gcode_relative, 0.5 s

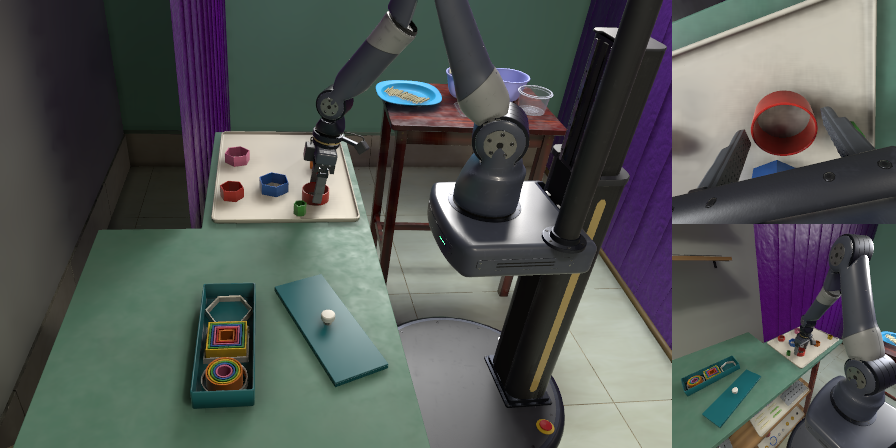R 430 -135 34, 14 -1 -99, 3 100 0, 80. Base. Camera 581 1075 754, -14 -82 -56, -99 13 6

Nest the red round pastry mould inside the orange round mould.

G91 G1 X0.6 Y0.1 Z-0.7 A0.0 B0.0 C0.0 S61.7
